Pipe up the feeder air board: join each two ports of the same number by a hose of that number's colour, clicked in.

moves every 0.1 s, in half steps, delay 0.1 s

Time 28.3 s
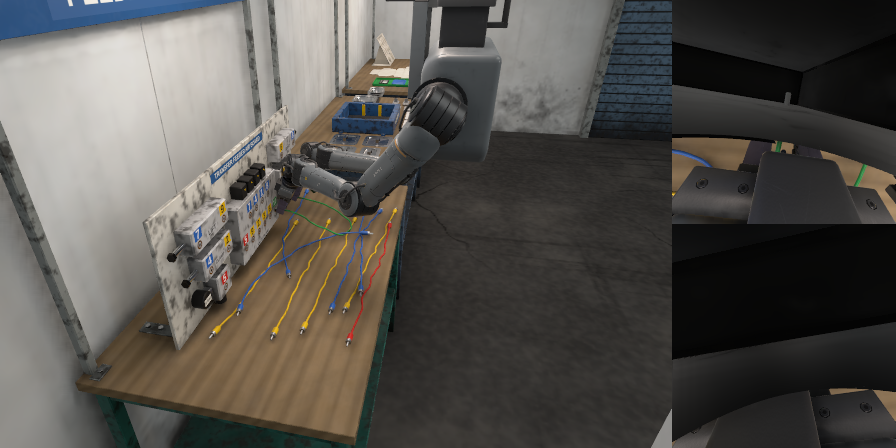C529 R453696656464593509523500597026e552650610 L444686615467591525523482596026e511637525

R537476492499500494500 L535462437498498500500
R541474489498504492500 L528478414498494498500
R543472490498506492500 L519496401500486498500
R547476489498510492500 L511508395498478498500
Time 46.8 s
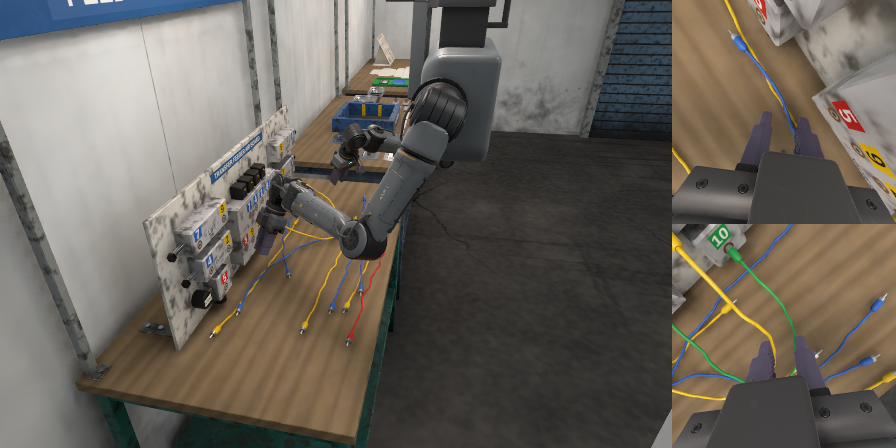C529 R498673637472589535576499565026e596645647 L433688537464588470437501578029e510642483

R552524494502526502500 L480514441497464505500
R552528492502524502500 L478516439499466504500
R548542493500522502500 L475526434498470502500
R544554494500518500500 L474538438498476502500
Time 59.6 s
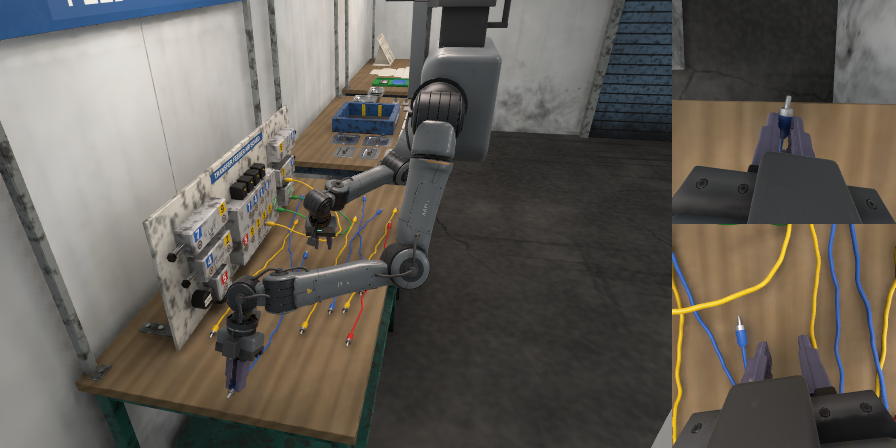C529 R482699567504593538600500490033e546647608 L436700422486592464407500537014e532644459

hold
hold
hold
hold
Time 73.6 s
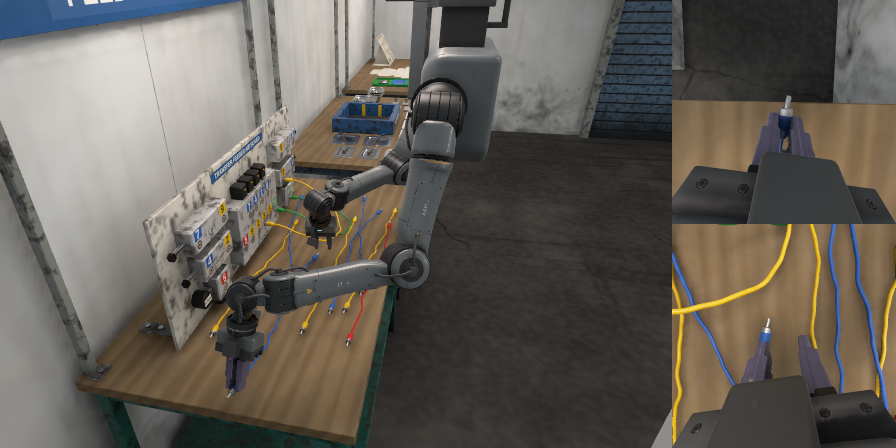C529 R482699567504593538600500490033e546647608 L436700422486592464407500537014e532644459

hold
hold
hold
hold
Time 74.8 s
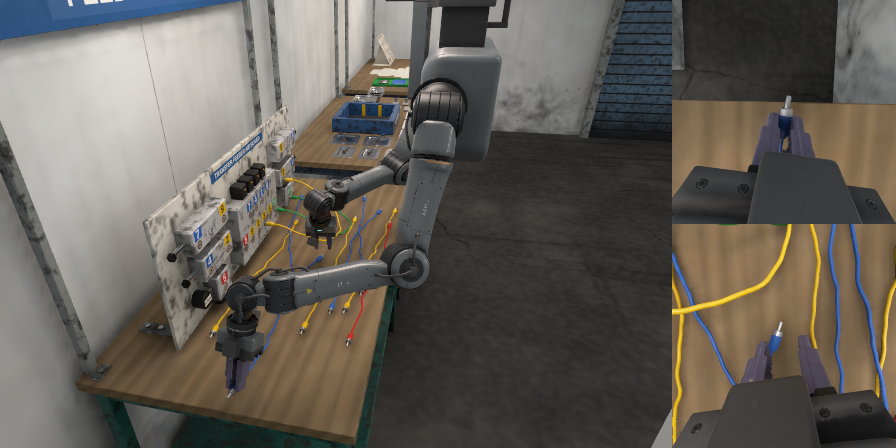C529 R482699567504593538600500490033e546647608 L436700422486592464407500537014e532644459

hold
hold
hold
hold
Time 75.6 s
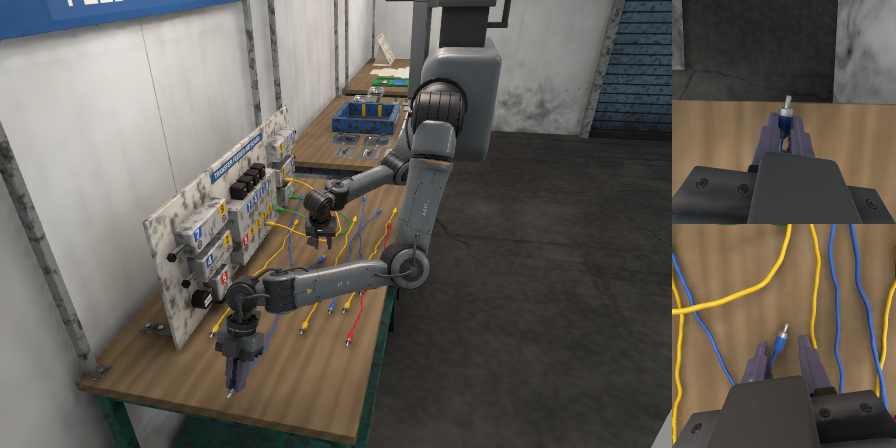C529 R482699567504593538600500490033e546647608 L436700422486592464407500537014e532644459

hold
hold
hold
hold
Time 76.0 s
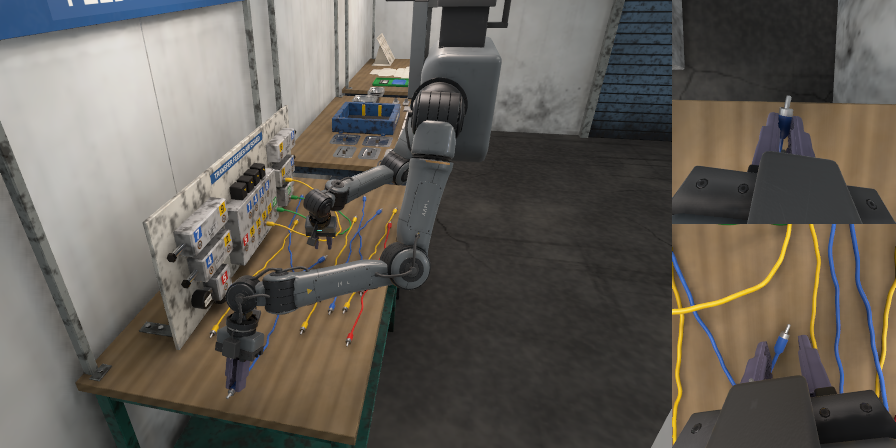C529 R482699567504593538600500490033e546647608 L436700422486592464407500537014e532644459

hold
hold
hold
hold
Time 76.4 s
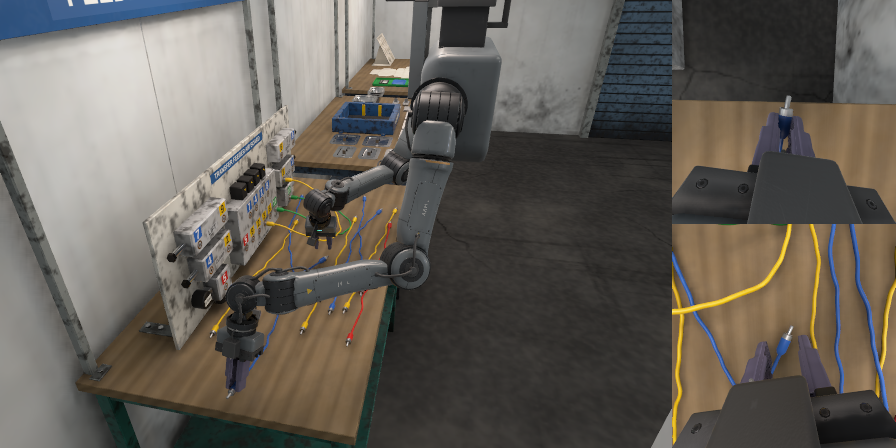C529 R482699567504593538600500490033e546647608 L436700422486592464407500537014e532644459

hold
hold
hold
hold
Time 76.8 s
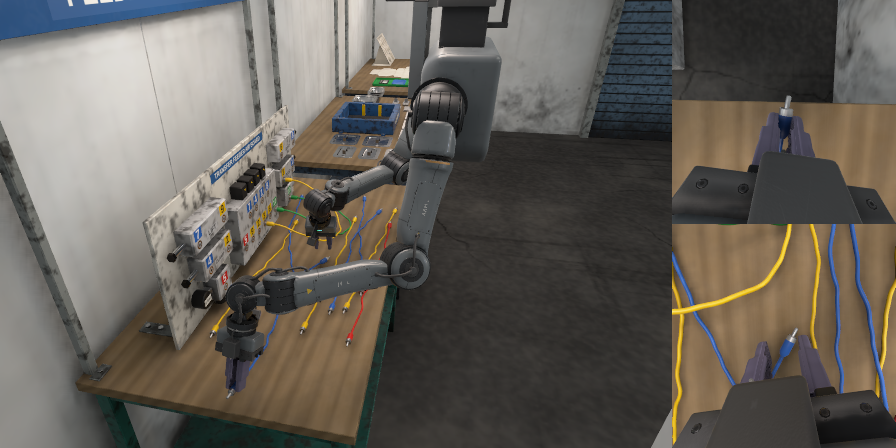C529 R482699567504593538600500490033e546647608 L436700422486592464407500537014e532644459

hold
hold
hold
hold
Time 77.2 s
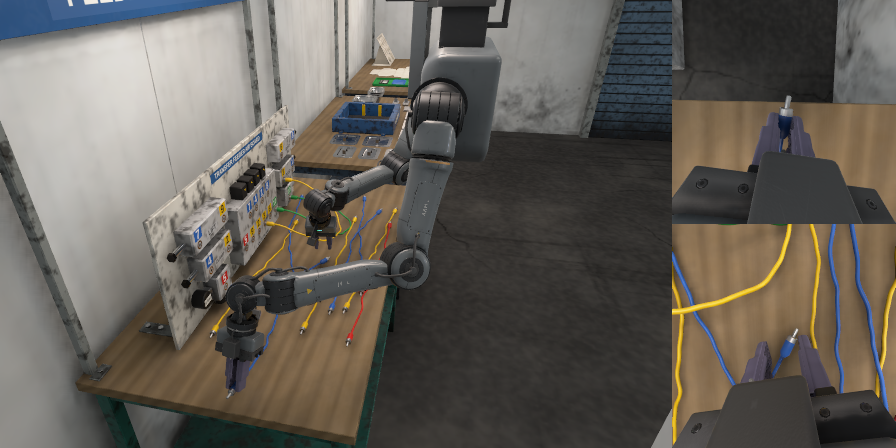C529 R482699567504593538600500490033e546647608 L436700422486592464407500537014e532644459

hold
hold
hold
hold
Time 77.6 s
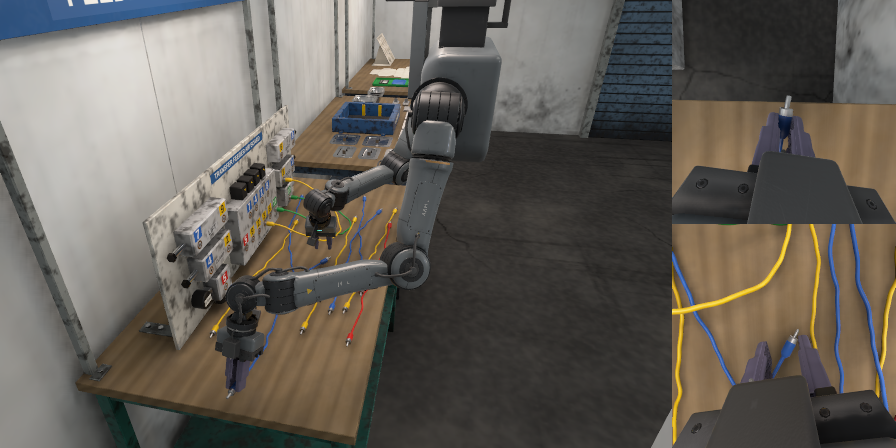C529 R482699567504593538600500490033e546647608 L436700422486592464407500537014e532644459

hold
hold
hold
hold
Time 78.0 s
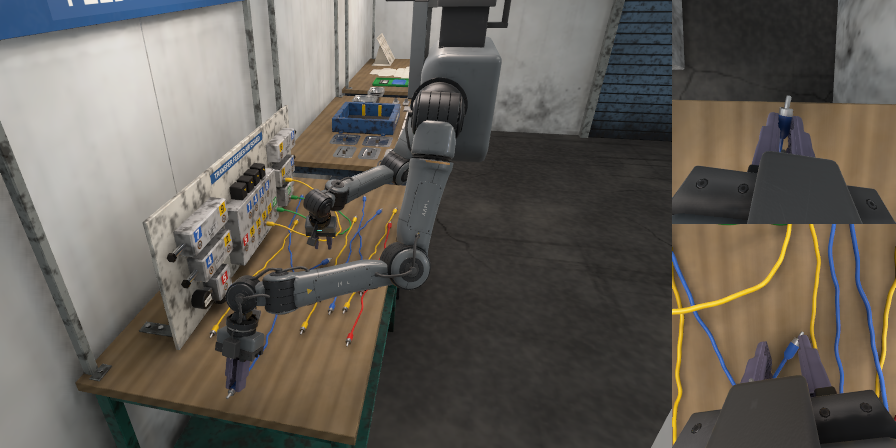C529 R482699567504593538600500490033e546647608 L436700422486592464407500537014e532644459

hold
hold
hold
hold
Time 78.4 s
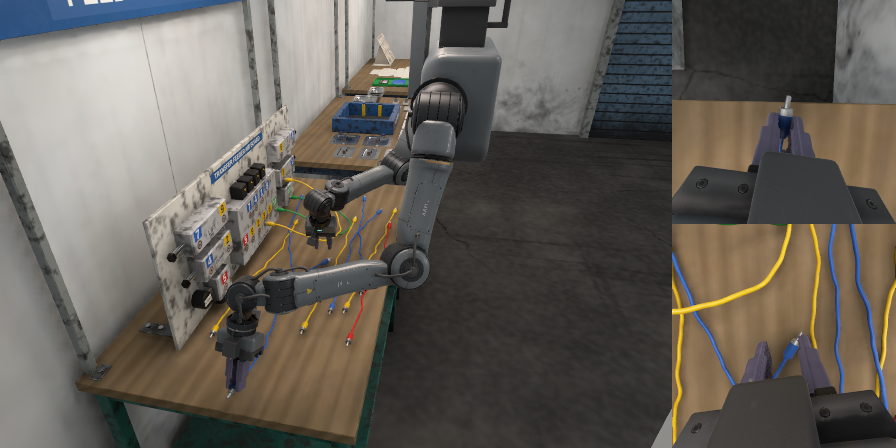C529 R482699567504593538600500490033e546647608 L436700422486592464407500537014e532644459

hold
hold
hold
hold
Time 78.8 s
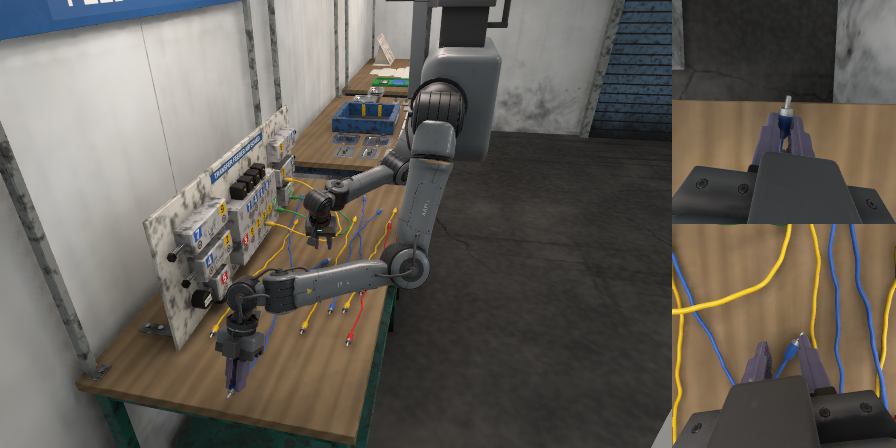C529 R482699567504593538600500490033e546647608 L436700422486592464407500537014e532644459

hold
hold
hold
hold
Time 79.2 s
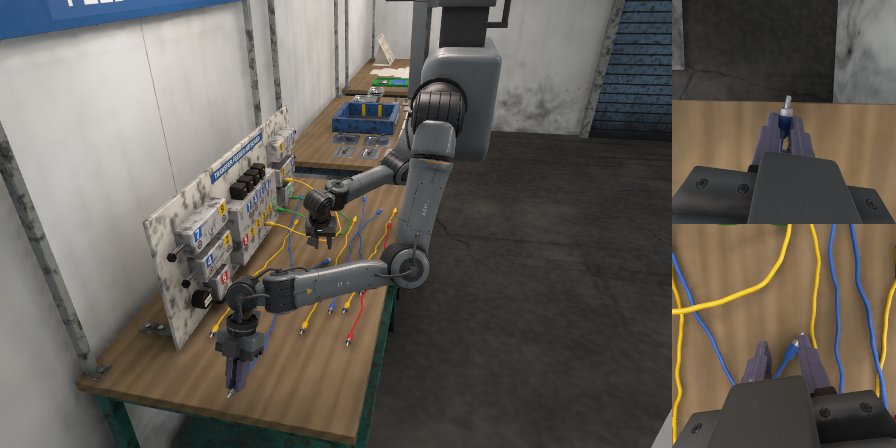C529 R482699567504593538600500490033e546647608 L436700422486592464407500537014e532644459

hold
hold
hold
hold
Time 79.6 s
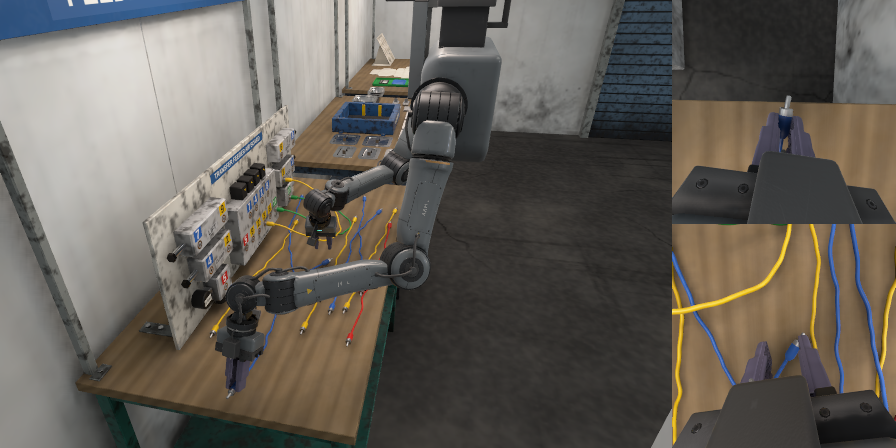C529 R482699567504593538600500490033e546647608 L436700422486592464407500537014e532644459

hold
hold
hold
hold
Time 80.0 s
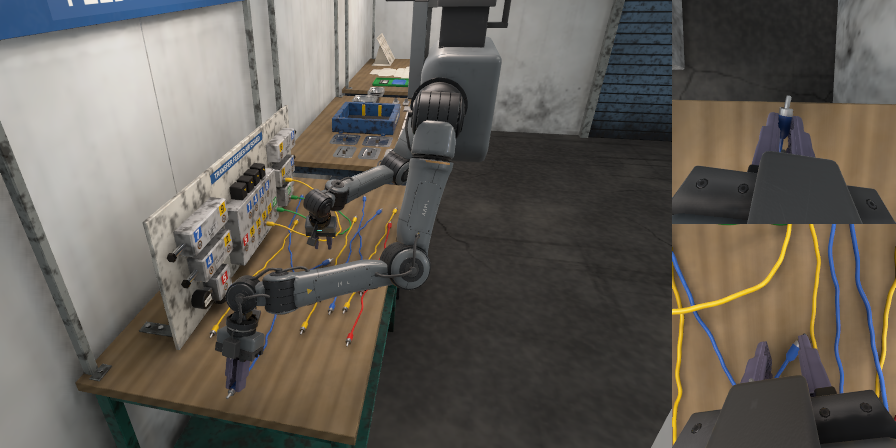C529 R482699567504593538600500490033e546647608 L436700422486592464407500537014e532644459

hold
hold
hold
hold
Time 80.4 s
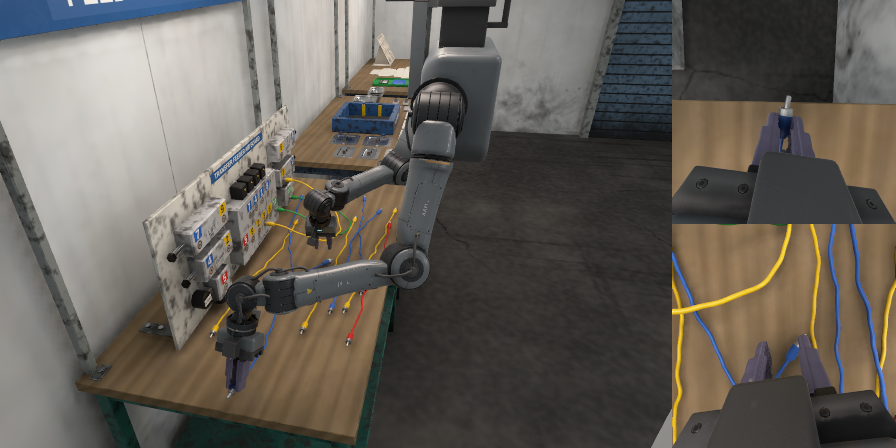C529 R482699567504593538600500490033e546647608 L436700422486592464407500537014e532644459

hold
hold
hold
hold
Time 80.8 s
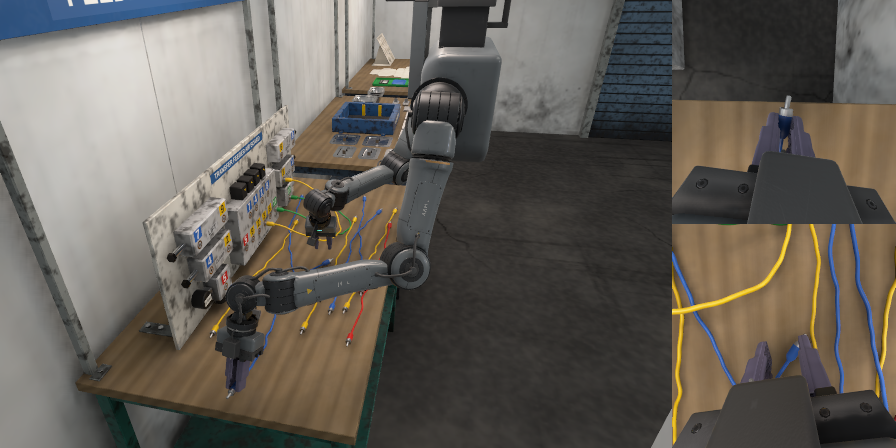C529 R482699567504593538600500490033e546647608 L436700422486592464407500537014e532644459

hold
hold
hold
hold
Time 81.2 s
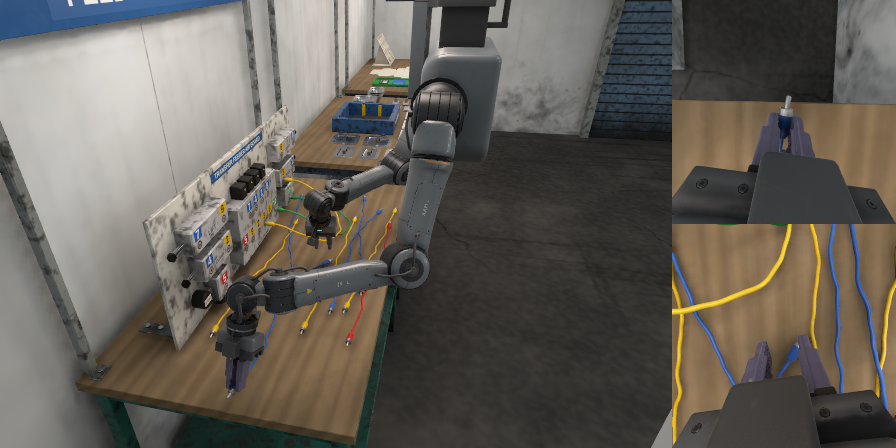C529 R482699567504593538600500490033e546647608 L436700422486592464407500537014e532644459

hold
hold
hold
hold
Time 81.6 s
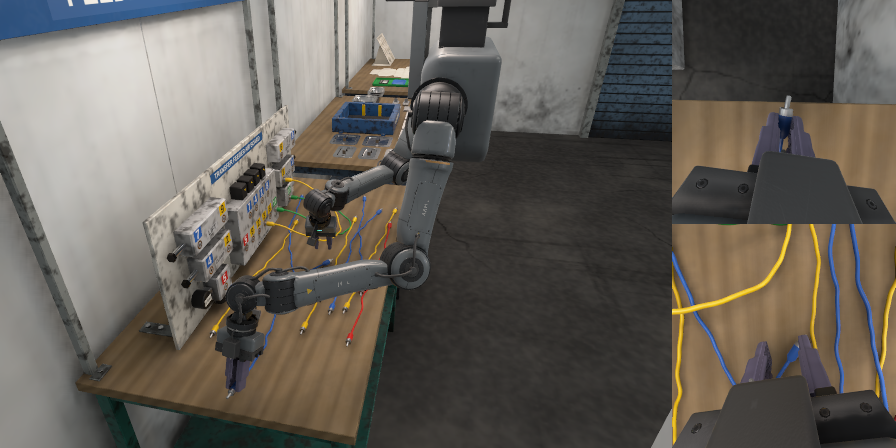C529 R482699567504593538600500490033e546647608 L436700422486592464407500537014e532644459

hold
hold
hold
hold
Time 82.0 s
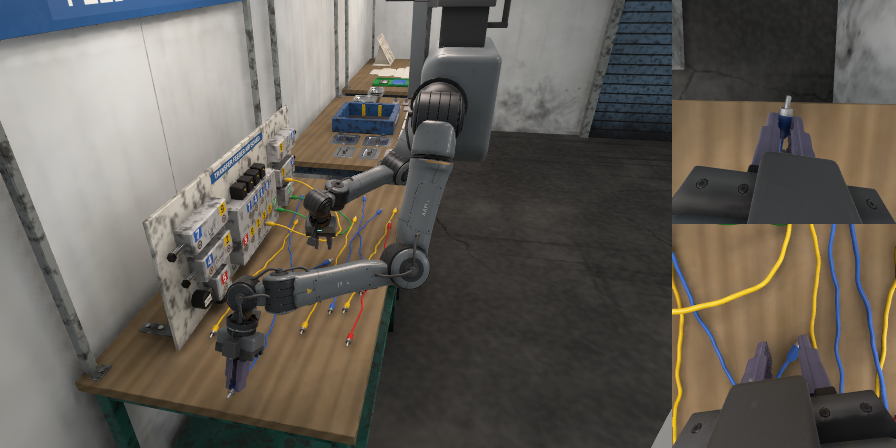C529 R482699567504593538600500490033e546647608 L436700422486592464407500537014e532644459

hold
hold
hold
hold
